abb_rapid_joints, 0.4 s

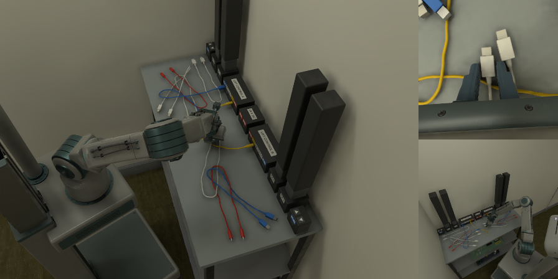R joints 59 54 58 118 -65 26 0, 556 -52 19, 30 25 -92, 63 -77 -1, 22. Torso joints 546. Base. Camera -1 -788 1168, 37 50 -78, 81 -59 0
MoveAbsJ [58.5,54.3,58.0,117.8,-64.8,26.3,-0.1], vmax, fine, tool0;
g_MoveTo 21.8;
Set_torso [545.5];
Set_base [0.0,0.0,0.0];

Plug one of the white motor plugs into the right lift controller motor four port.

MoveAbsJ [60.0,54.1,60.4,118.1,-64.3,28.0,-0.4], vmax, fine, tool0;
g_MoveTo 0.0;
Set_torso [544.7];
